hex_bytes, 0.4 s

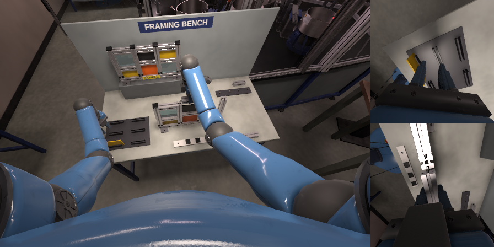R 29 643 530, 6 100 1, -15 0 99, 29. L -476 796 425, 0 100 0, 42 0 91, 32. Base. Camera 909, 0 86 50, 100 0 0

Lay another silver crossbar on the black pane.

7FA80382B800800800CDC800800800800800800A7B800800800
